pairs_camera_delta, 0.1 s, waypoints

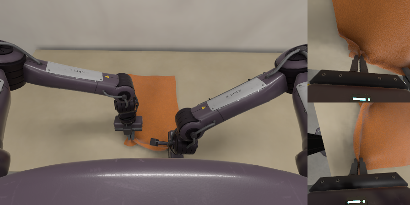R 72 201 649, -10 36 93, 1 -93 37, 4. L -103 156 670, 0 73 68, 100 1 0, 5. Base. Head 0 60. Camera 901, 0 -49 -87

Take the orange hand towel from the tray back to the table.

R: position x=-1 y=+0 z=+0 rotation rx=+0.1 ry=+0.0 rz=+0.0 grip=-4 | L: position x=-6 y=+2 z=+0 rotation rx=+0.2 ry=+0.0 rz=-0.1 grip=-1 | base forward=+0 left=+0 turn_left=+0.0 | head pan=-1.0 tilt=+0.2
